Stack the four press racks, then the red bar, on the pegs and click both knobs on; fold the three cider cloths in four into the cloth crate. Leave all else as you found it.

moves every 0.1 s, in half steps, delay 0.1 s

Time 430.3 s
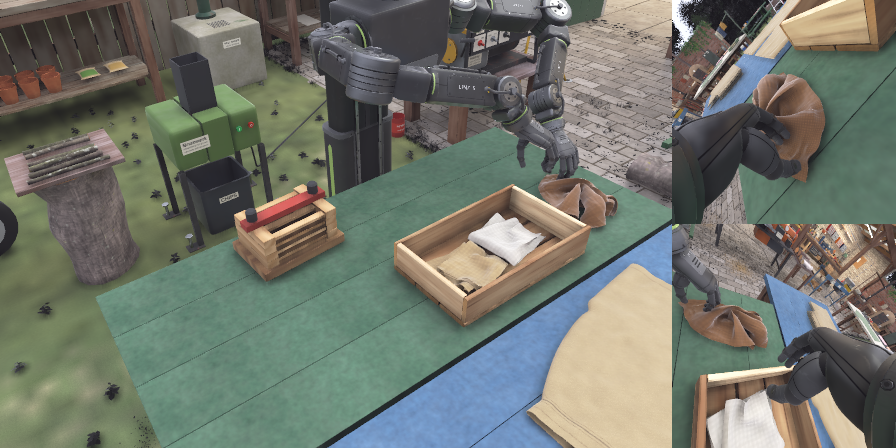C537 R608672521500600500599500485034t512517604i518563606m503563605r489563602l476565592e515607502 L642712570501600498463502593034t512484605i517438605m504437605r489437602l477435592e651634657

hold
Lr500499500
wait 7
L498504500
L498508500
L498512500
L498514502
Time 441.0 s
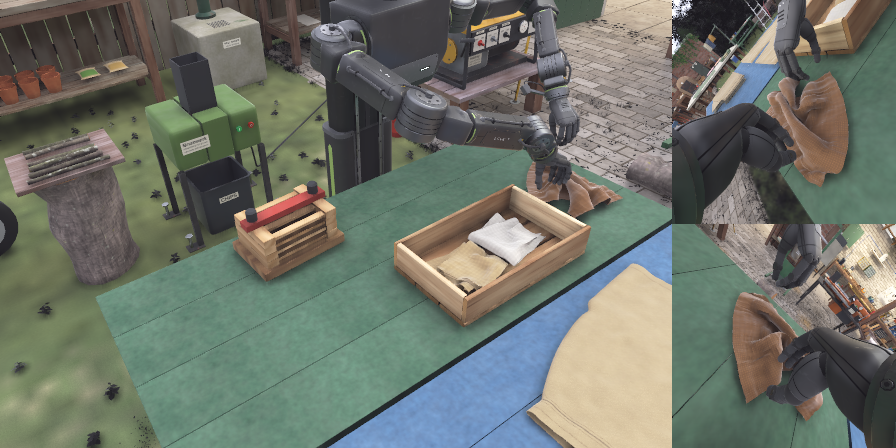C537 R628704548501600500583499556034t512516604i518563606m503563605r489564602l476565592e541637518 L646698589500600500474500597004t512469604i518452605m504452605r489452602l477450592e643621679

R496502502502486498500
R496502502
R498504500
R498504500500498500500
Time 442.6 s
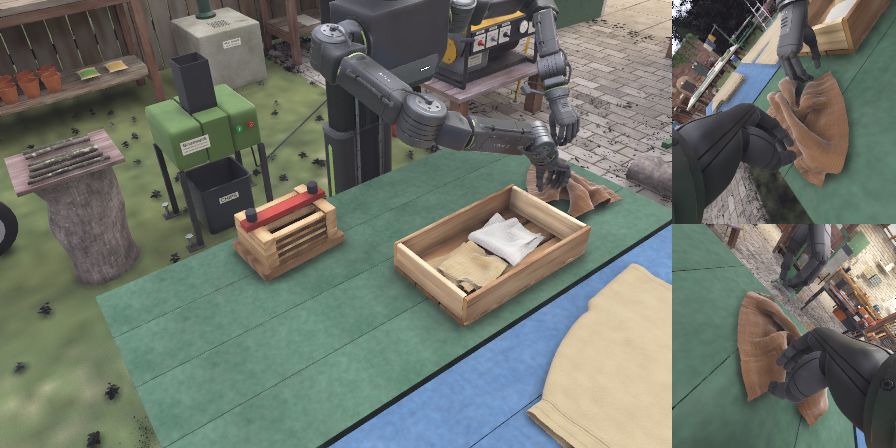C537 R628707548501600501579498561024t513521604i518556605m503558605r489557602l477559592e541640519 L646698589500600500474500597004t512469604i518452605m504452605r489452602l477450592e643621679

R498504500t500503500i500498500m500496500r500498500l500498500
Rt500502500m500499500
Rt499498501i500501501r500499500
R496500502t500499500m500501500r500499500
R496502502t500505499i500497499m500498500r500497500l500497500
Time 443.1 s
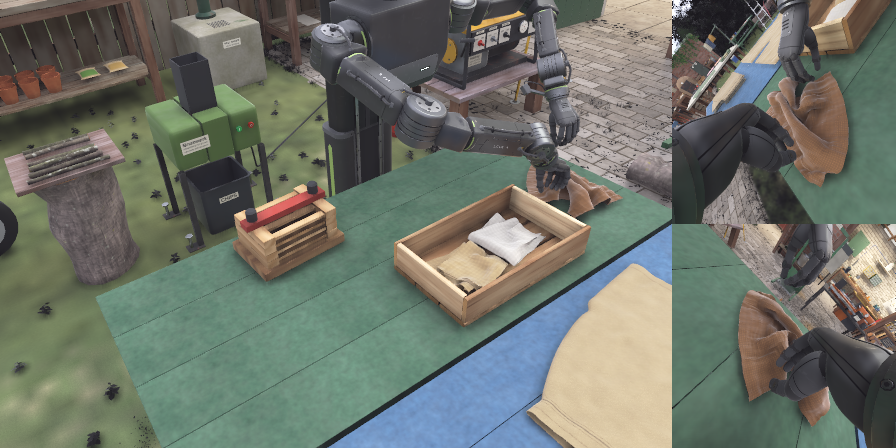C537 R628707548501600501579498561019t513524604i518555605m503556605r489555602l477557592e541641519 L646698589500600500474500597004t512469604i518452605m504452605r489452602l477450592e643621679

Rt500503500i500497500m500497500
Rt500502500m499500500r500498500
R498498500t500498501i500500501m500499500
R498500500t500501500i500499500
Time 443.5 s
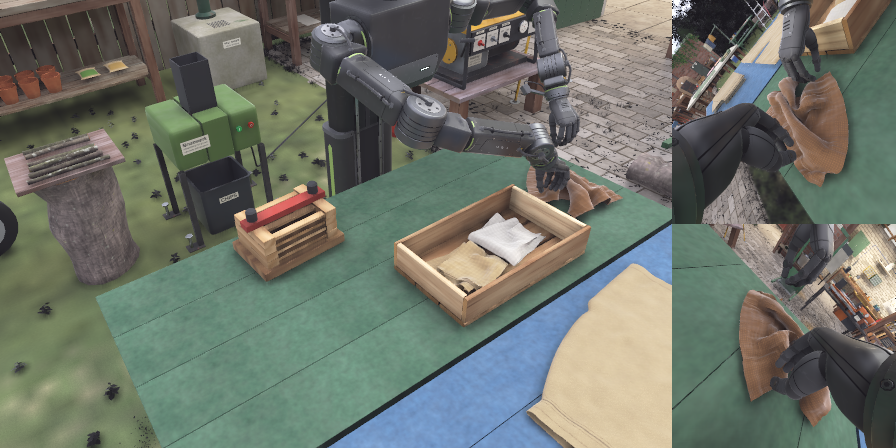C537 R628708548501600501579498561015t513526604i518553606m503555605r489553602l476554592e541641519 L646698589500600500474500597004t512469604i518452605m504452605r489452602l477450592e643621679

Rt500505499i500496499m500498500
R498502500t500502500i500498499m500497500r500499500l500499500
Rt500502499i500497499m500499500
R496502500t500498500i500501500
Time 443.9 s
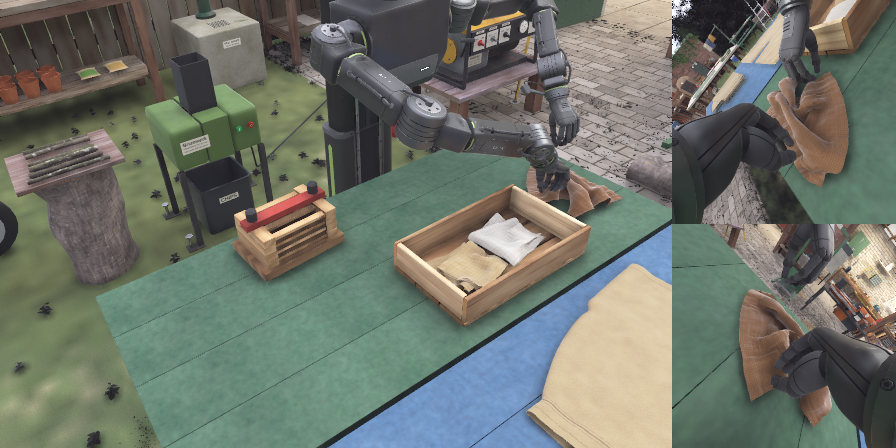C537 R628708548501600501579498561010t513529604i518550605m503552605r490552602l476554592e541642520 L646698589500600500474500597004t512469604i518452605m504452605r489452602l477450592e643621679

R496502502t500501500i500500501
R496504502t500505499i500498500m500499500
Rt501509497i500495498m500497499
R498500500t500498501i500501500m500498500
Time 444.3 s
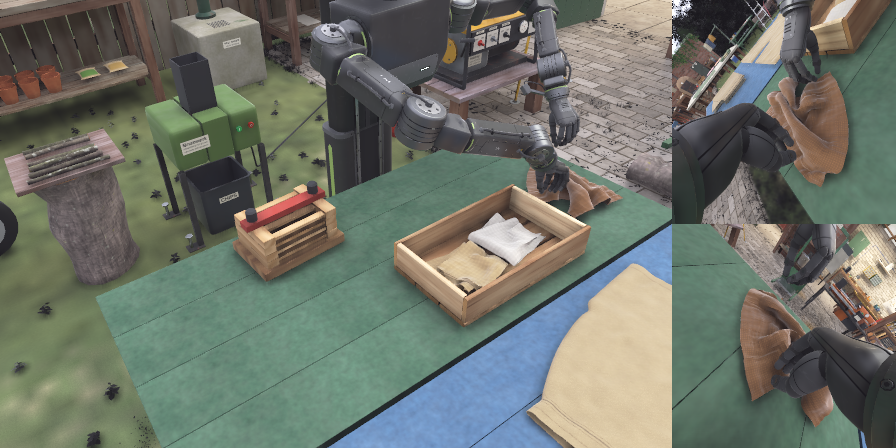C537 R628709548501600501579498561005t513533603i518548605m503552605r490552602l476553592e541642520 L646698589500600500474500597004t512469604i518452605m504452605r489452602l477450592e643621679

hold
hold
hold
Rt500498500i500501500m500501500 L496500504502506500500t500501500i500499500m499499500r500499500l500499500
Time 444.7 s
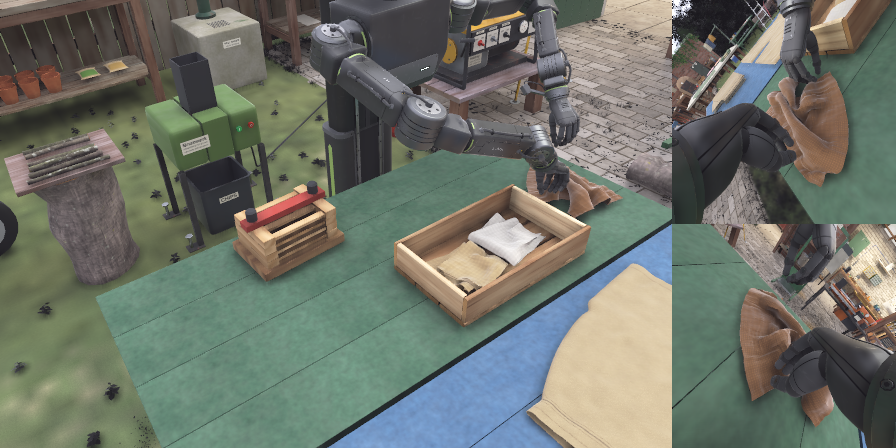C537 R628709548501600501579498561010t513528605i518551605m503551605r490552602l476553592e541642520 L646698589500600500474500597004t512469604i518452605m504452605r489452602l477450592e643621679

R498496502t500498500i500502500m500502500r500501500l500502500 L496500506504514500500t500504500i500496500m499496500r500496500l500497500
R498494502 L496500510508522498500
R498492502t500498500i500502500m500502500r500503500l500502500 L493502512510530498500l500497500
R496490502t500498500i500502500r500502500 L493504514510534498500t500504500i500497500m500497500r500497500l500496500
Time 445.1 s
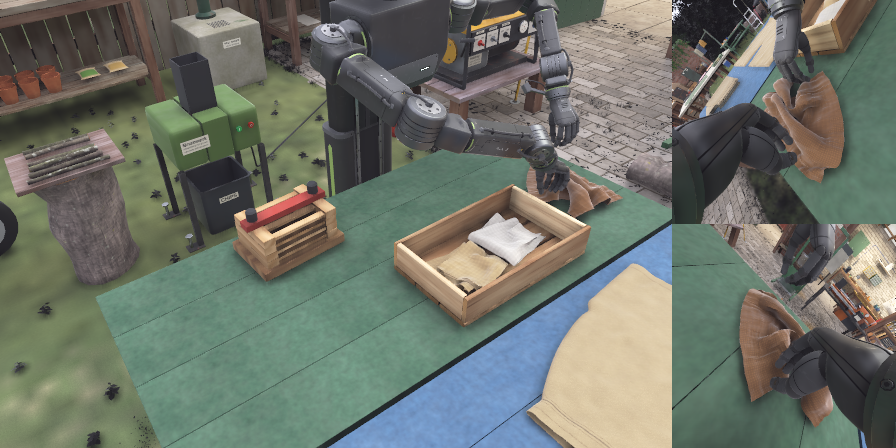C537 R628709549501600501579498561014t513526604i518553605m503553605r490553602l476555592e541642520 L646698590500600504485496599011t512473604i518449605m503448605r489448602l477447592e643621679

R496490502t500497500i500502500m500502500r500503500l501502500 L493506512512534501500i500497500m500497500r500497500
R496492502t500498500i500502500 L493508512512534501500t500505500i500495500m500496500r500496500l500496500
R498492502t500498500i500502500m500503500r500502500l500503500 L494510510512534499500
R498492502i500502500m500502500l500502500 L496510510512534499500t500505500i500495500m500495500r500495500l500496500
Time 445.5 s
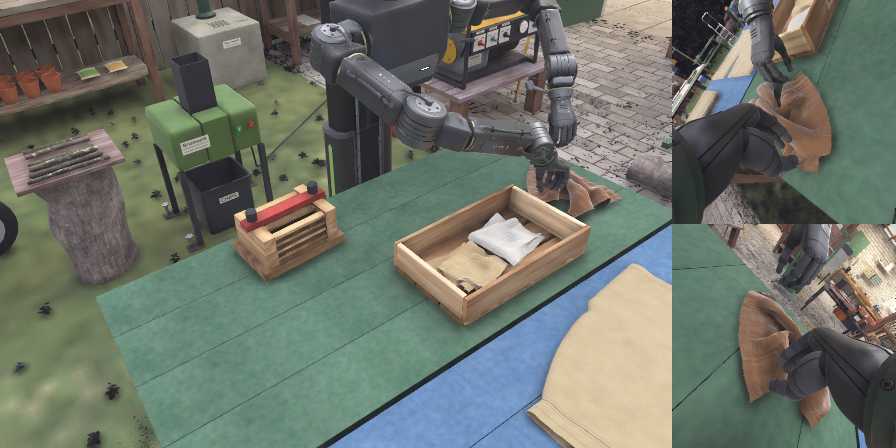C537 R628707549501600501579498561019t512524604i518555605m503555605r489556602l477557592e541641519 L645700593502599511506489599020t512477604i518444605m503445605r489444602l477442592e643622678

R498492502t500498500i500502500m500502500r500502500l500502500 L496512508512534499500i500497500r500497500
R498492502t500498500i500502500 L496512506512534501500t500504500i500496500m500495500r500495500l500495500
R498492502t500497500i500502500m500502500r500502500l500502500 L494512504510534500500
R498492502i500502500r500502500 L496514502508530498500t500503500i500497500m500497500r500496500l500496500
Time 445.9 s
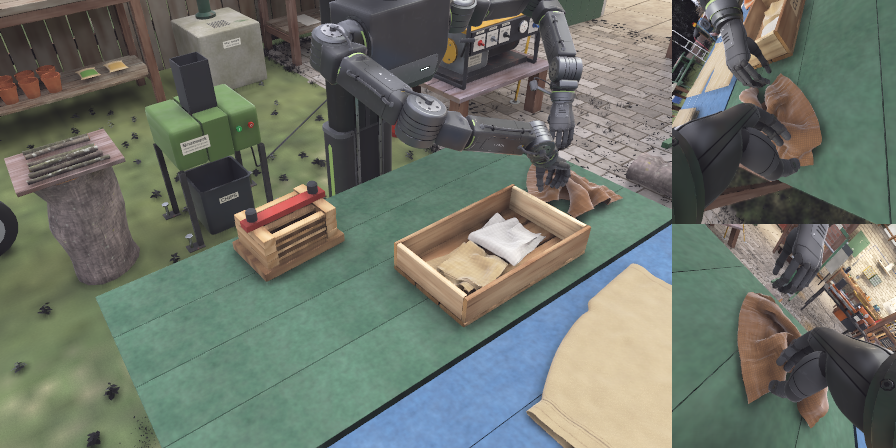C537 R628706549501600501579498561023t512522604i518557605m503557605r489558602l477559592e541640519 L645702594505598517526482595029t512481604i518440605m503439605r489439602l477438592e645623675

R496492502t500497500i500502500m500503500r500502500l500503500 L496514502506522498500r500498500
R496490502r500502500 L496516502504512498500
R496490502t500498500i500502500m500502500r500502500l500502500 L496518502
R498490502i500502500r500502500l500502500 L498522502502502500500
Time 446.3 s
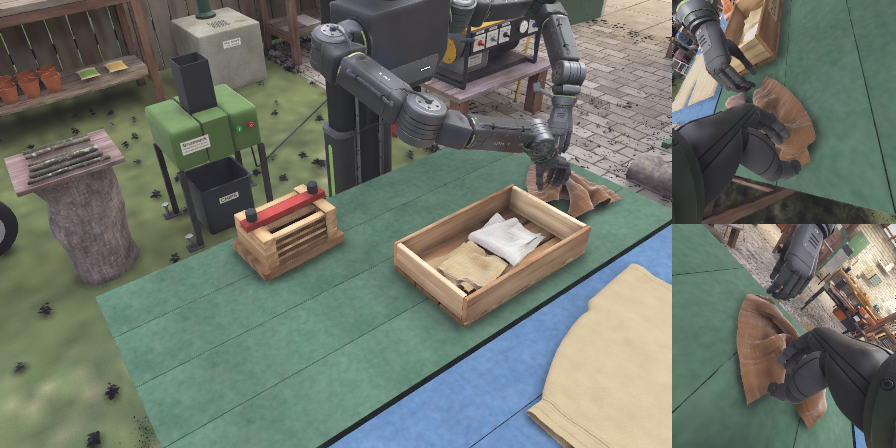C537 R628705549501600501579498561028t512519604i518559605m503560605r489560602l477562592e541640519 L645705594508598519535480591032t512483604i518438605m503438605r489437602l477435592e646624673

R498492502t500498500i500503500m500502500r500502500l500502500 L498524500
R498492502 L498526500
R498492502t500497500i500502500m500502500r500502500l500502500 L498526500
R498492502 L498524502
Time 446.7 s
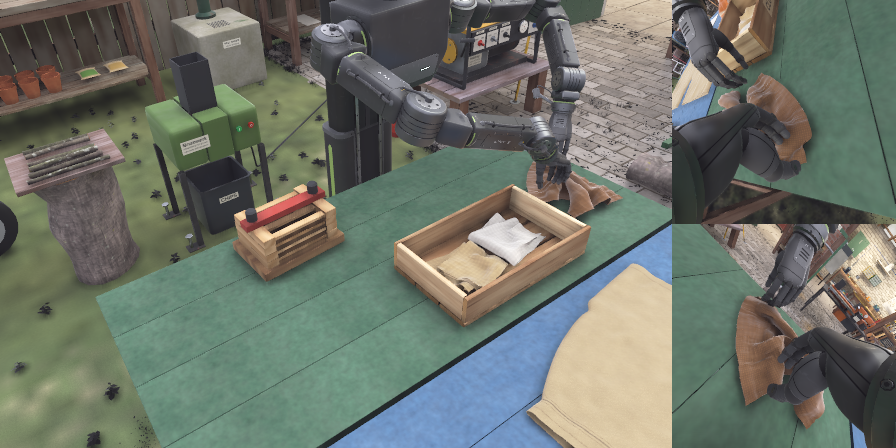C537 R628704549501600501579498561032t512517604i518562605m503562605r489562602l477564592e541639518 L645710594507598520535479591033t512483604i518438605m503438605r489437602l477435592e647626671

Rm500502500 L496522500
R496494502m500501500r500501500 L496518500
L498512500
L498506500
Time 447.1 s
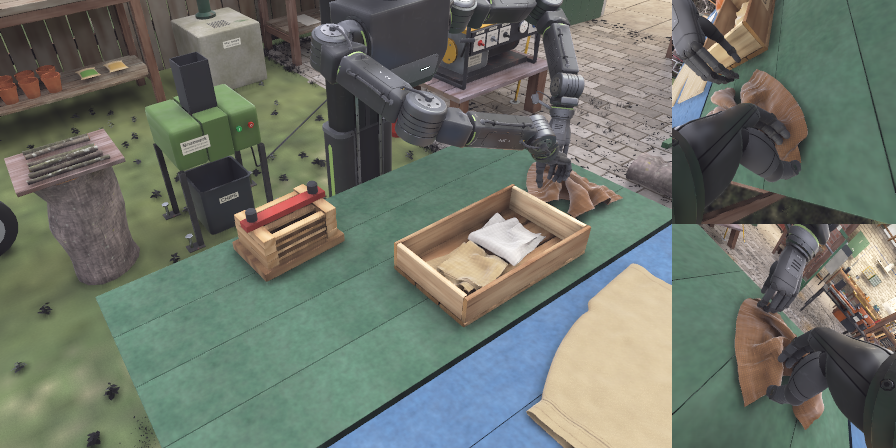C537 R628703549501600501579498561035t512516604i518563605m503563605r489564602l477565592e541638518 L645713594507598520535479591033t512483604i518438605m503438605r489437602l477435592e648627669

hold
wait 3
L498500502
hold
hold
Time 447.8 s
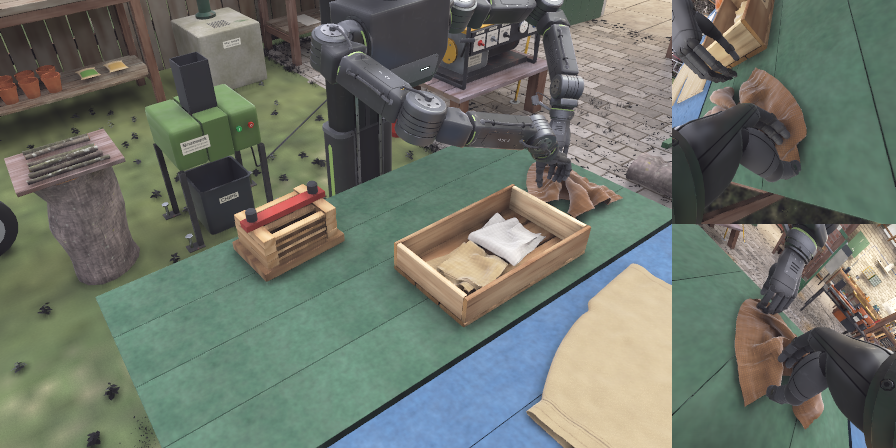C537 R628703549501600501579498561035t512516604i518563605m503563605r489564602l477565592e541638518 L645714594507598519535479591033t512483604i518438605m503438605r489437602l477435592e648627669

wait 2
L500498504
L507500514
L515500523
L519498527
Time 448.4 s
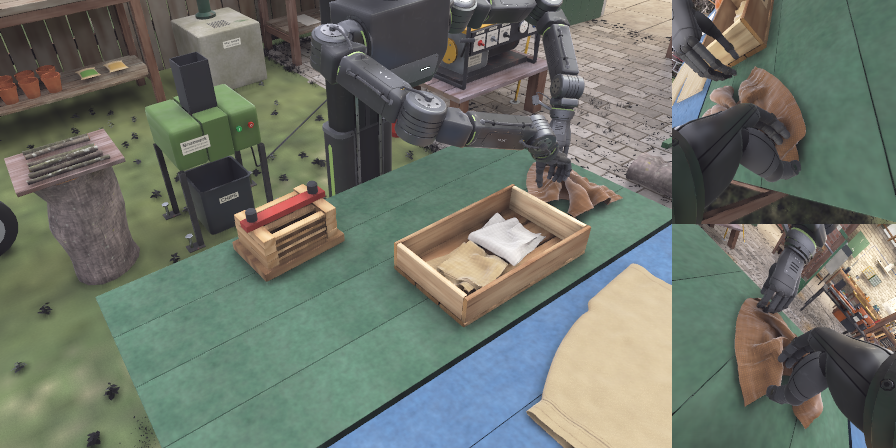C537 R628703549501600501579498561035t512516604i518563605m503563605r489564602l477565592e541638518 L646714596507598519535479591033t512483604i518438605m503438605r489437602l477435592e647627670

R498498502 L519498527
L519498529
L519500529
L519500529
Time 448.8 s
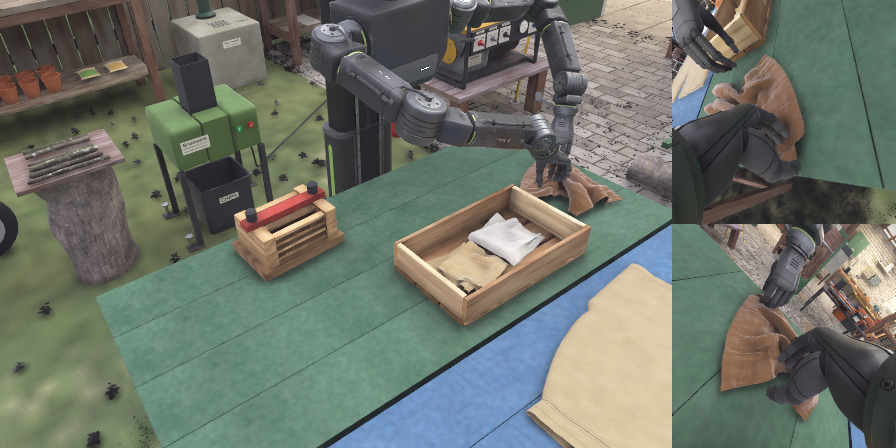C537 R628703550501600501579498561035t512516604i518563605m503563605r489564602l477565592e541638518 L650714601507598519536479591033t512483604i518438605m503438605r489437602l477435592e646625673

L519500529
L519500527
L517500527
L519500529
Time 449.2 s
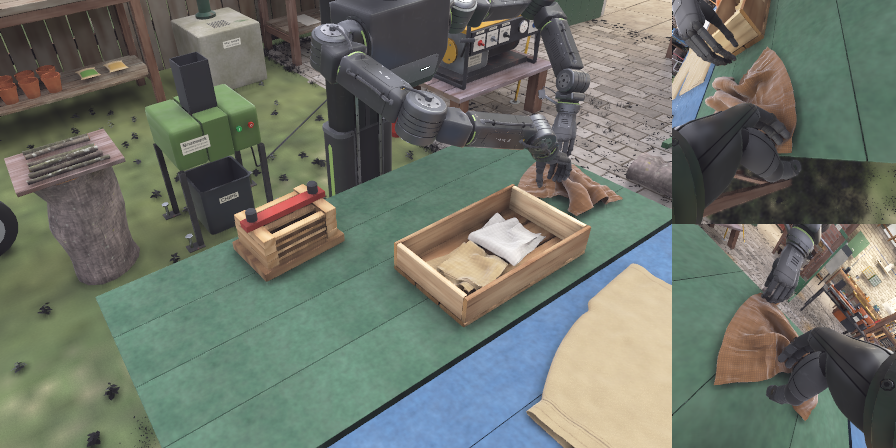C537 R628703550501600501579498561035t512516604i518563605m503563605r489564602l477565592e541638518 L654715606507598519536479591033t512483604i518438605m503438605r489437602l477435592e644624676

L515498525
hold
hold
hold
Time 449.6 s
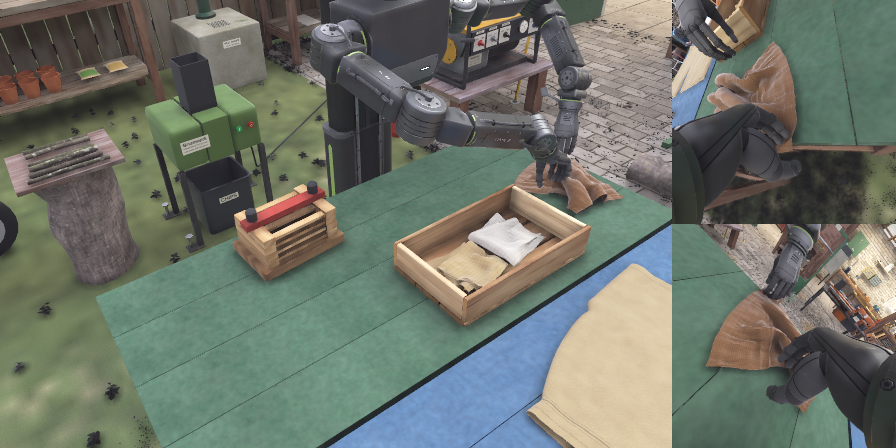C537 R628703550501600501579498561035t512516604i518563605m503563605r489564602l477565592e541638518 L656715609507598519535479591033t512483604i518438605m503438605r489437602l477435592e644623677

hold
R492494506498506500500 L498496500
R487490511498514500500 L498494500498500500500
R479486519498522500500 L498490502496500500500
R475484525500526500500e495452484 L498488502494500500500t501502500i500498500m501499500r500499500l500499500
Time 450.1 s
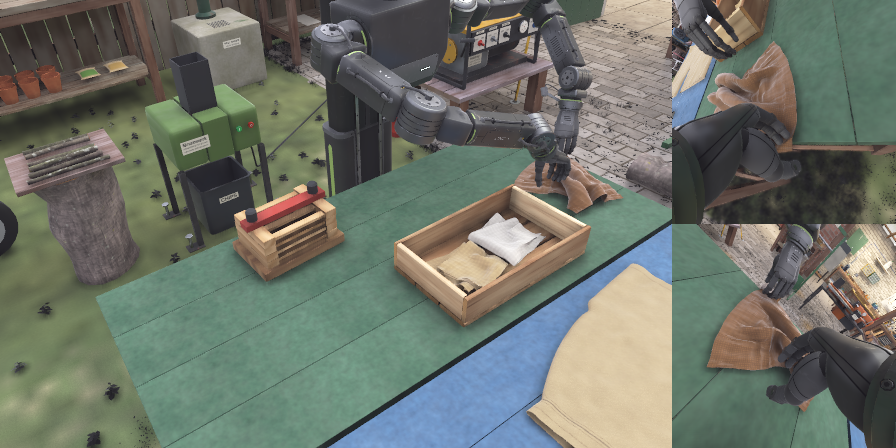C537 R628702551501600500582499557035t512516604i518563605m503563605r489564602l477565592e540635517 L656714609507598519535480591033t512483604i518438605m503438605r489437602l477435592e643623678

R471488531500530500500e495452486 L498486502492498502500
R468492533502532500500e498456490 L498486500490498504500t500504500i500497500m500497500r500497500l500497500
R466496532502532500500 L498486502488498505500
R466498532502532500500 L500486502488498505500t500503500i500497500m500497500r500497500l500497500
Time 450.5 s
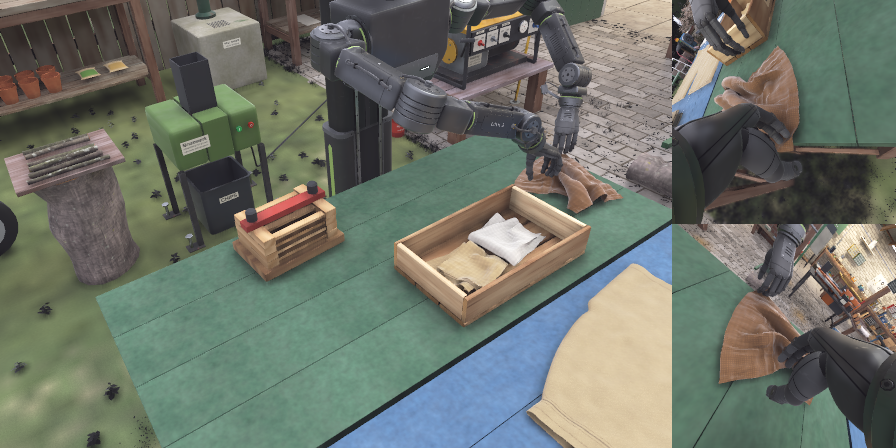C537 R623701555502600500591499542035t512516604i518563605m503563605r489564602l477565592e539628514 L656712609506599514535485592037t513486604i518436605m503436605r489436602l477434592e642622680

R466498532500532500500 L500486502486498505500t500503500i500497500m500497500r500497500l500497500
R466498532500532500500 L500488502486496503500m500497500r500497500
R471498531500530500500 L500490504486496503500t500503500i500497500m500497500r500497500l500497500
R475498527500526498500 L502490504488496503500
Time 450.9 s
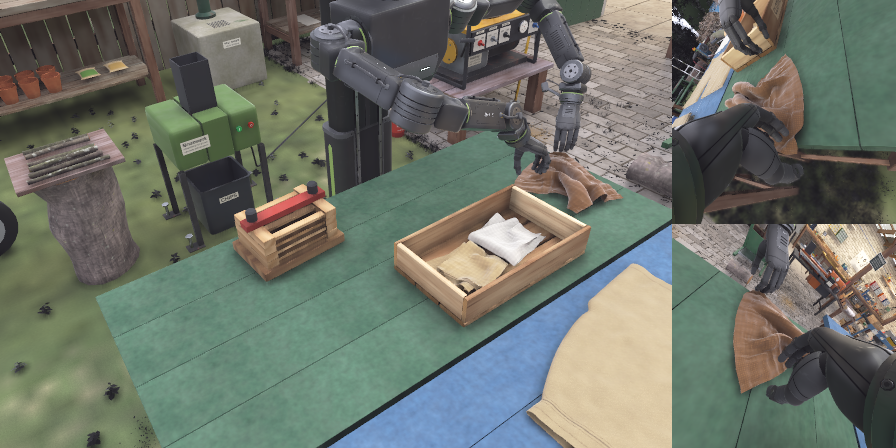C537 R617700561501600500597499524035t512516604i518563605m503563605r489564602l477565592e537631513 L656710609502600506534494594044t512489604i518433605m503432605r489432602l476430592e641620682

R479498521500520498500 L500492502492498504500m500498500r500498500
R483498515500514498500 L500494500494500502500
R490498508500508500500 L498496500496500502500
hold
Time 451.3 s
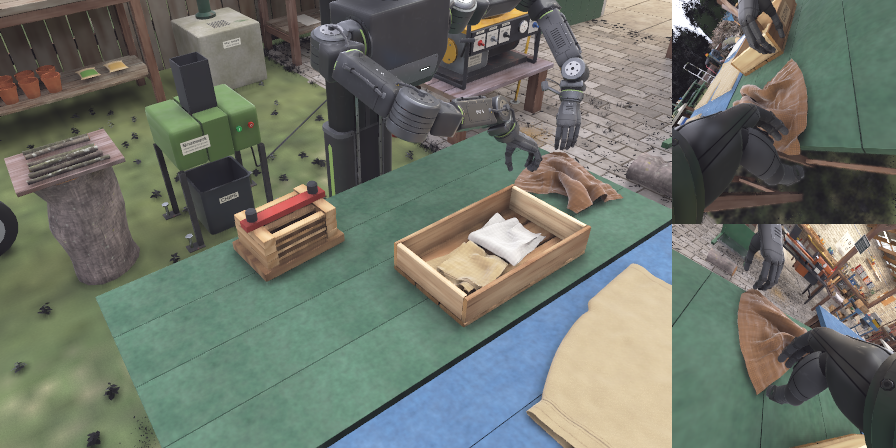C537 R614700564502600500599498513035t512516604i518563605m503563605r489564602l477565592e536635513 L657709609501600501533499594047t512490604i518431605m503430605r489430602l476428592e640620682

R496500502
hold
hold
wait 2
R498498498 L498498498 B499500500
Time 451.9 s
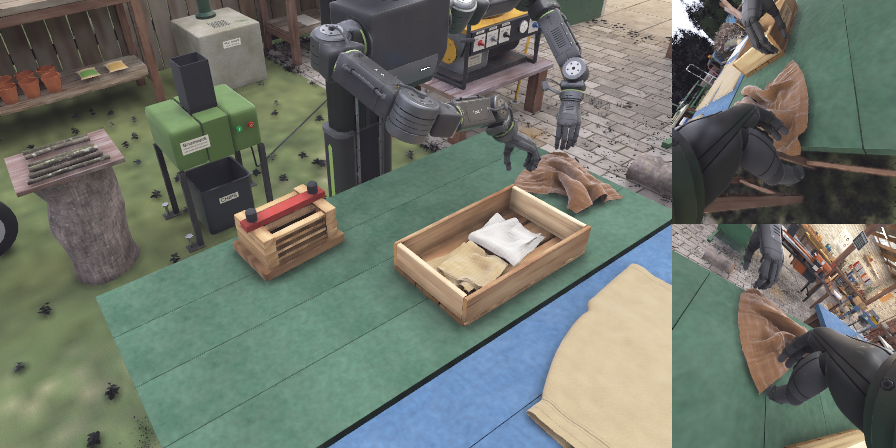C537 R614700565502600500599498512035t512516604i518563605m503563605r489564602l477565592e536635513 L657709609500600500533500595047t512490604i518431605m503430605r489430602l476428592e640620683

R500498496 L500498496 B498500500
R502498494 L502498494 B496500500
R502498492 L504498490 B495501500
R505498488 L505498488 B493501500
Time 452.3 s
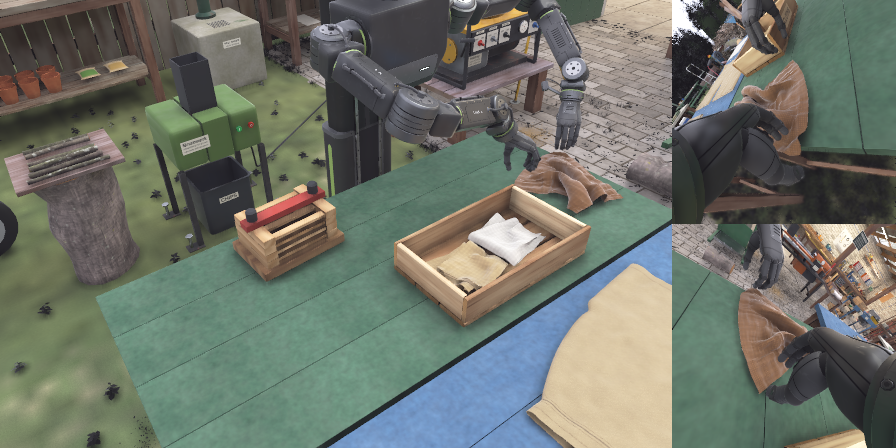C537 R614700565502600500599498512035t512516604i518563605m503563605r489564602l477565592e535634514 L656709609500600500533500595047t512490604i518431605m503430605r489430602l476428592e640620683

R509498484 L507498484 B492500500
R511500481 L509498480 B490500500
R511498479 L511496477 B489501500
R511498477 L513498477 B488501500
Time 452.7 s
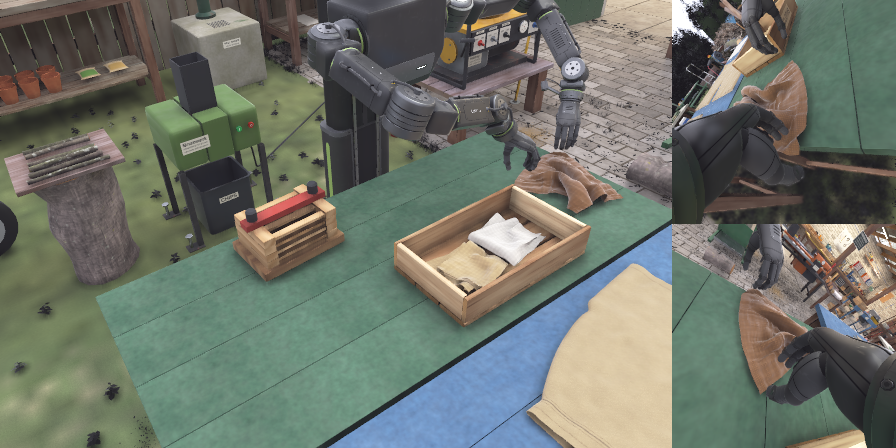C537 R614700565502600500599498512035t512516604i518563605m503563605r489564602l477565592e533634518 L656709609500600500533500594047t512490604i518431605m503430605r489430602l476428592e639622684

R515498475e508486502 L515498475 B487501500
R515500471 L515498473 B486501500
R516498469 L516498469 B485501500
R516498469 L518498469 B484501500
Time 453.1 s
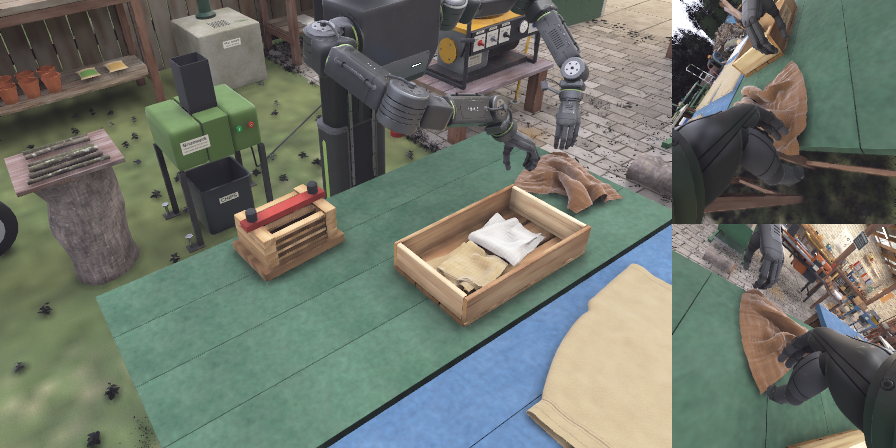C537 R614701565502600500599498512035t512516604i518563605m503563605r489564602l477565592e530632523 L656709609500600500533500594047t512490604i518431605m503430605r489430602l476428592e638624685

R518498467 L518498467 B484501500
R520498467 L520498467 B484501500
R520498465 L520498467 B483501500
R520498465 L520498465 B483501500
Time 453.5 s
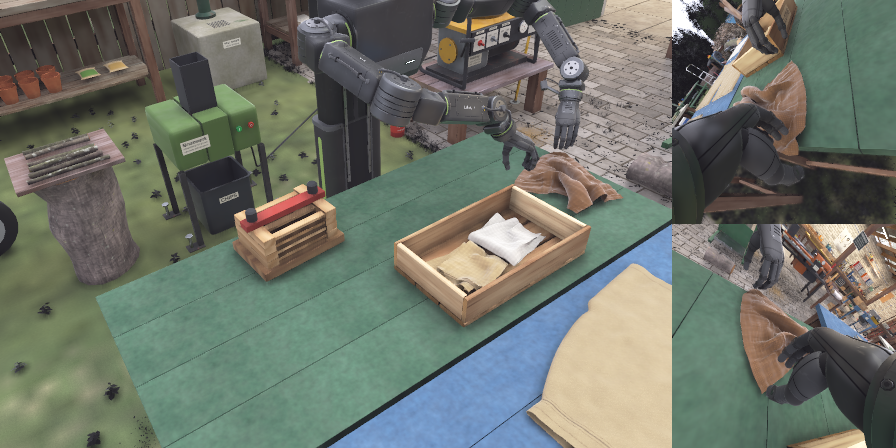C537 R613700565502600500599498512035t512516604i518563605m503563605r489564602l477565592e527630529 L656709610500600500533500594047t512490604i518431605m503430605r489430602l476428592e637626687

R518498467 L520496467 B483501500
R518498467 L520498467 B484501500
R520498469 L518498467 B484501499
R520498469 L518498467 B485501499
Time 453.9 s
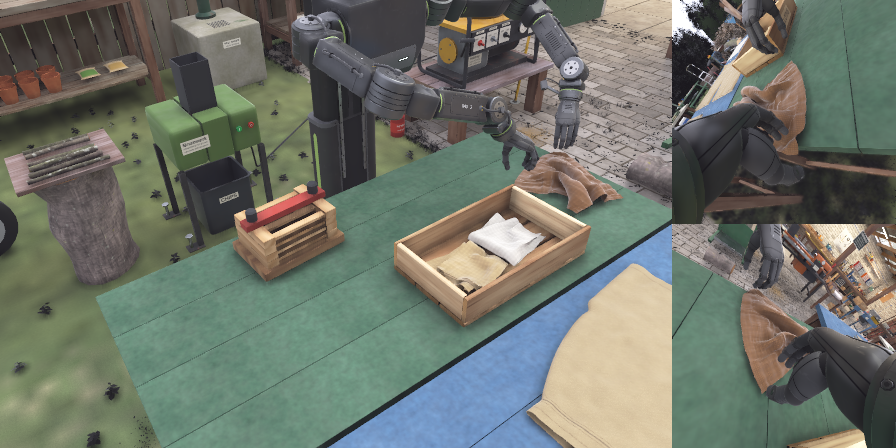C537 R613700565502600500599498512035t512516604i518563605m503563605r489564602l477565592e524630536 L656709610500600500533500594047t512490604i518431605m503430605r489430602l476428592e635628687

R518500469e514496509 L516498469 B485501500
R515498471 L515498471 B486501500
R513498473 L515498473 B487501500
R513496475 L513498475 B488501500
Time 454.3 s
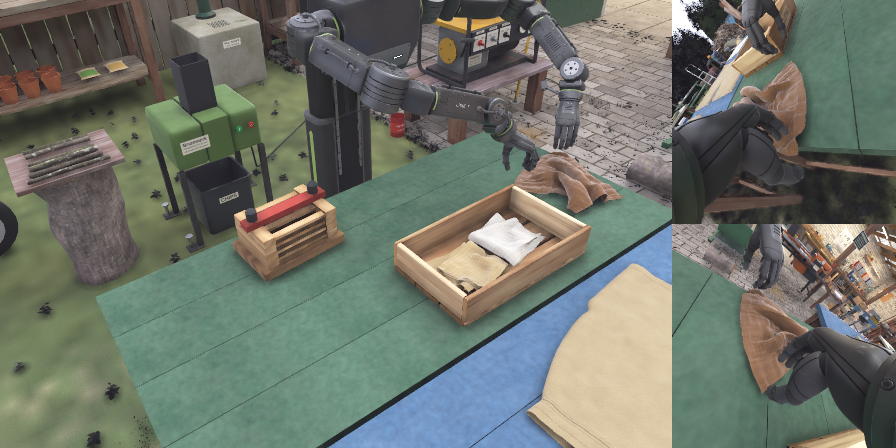C537 R613700565502600500599498512035t512516604i518563605m503563605r489564602l477565592e523629542 L656709609500600500533500594047t512490604i518431605m503430605r489430602l476428592e633630687

R511498477 L513498477 B489501500
R511500481 L511498479 B490501500
R509500482 L509496482 B492500500
R507500486 L507498486e505500480 B493500500
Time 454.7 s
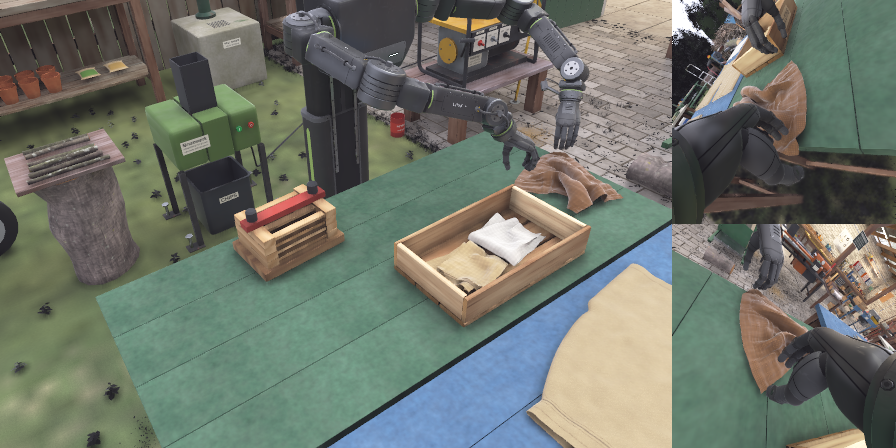C537 R614700565502600500599498512035t512516604i518563605m503563605r489564602l477565592e521630547 L656709609500600500533500594047t512490604i518431605m503430605r489430602l476428592e632632687

R503498488 L505498488 B495500500
R502498492 L502498492 B496501500
R500498496
R500498498 L498498496
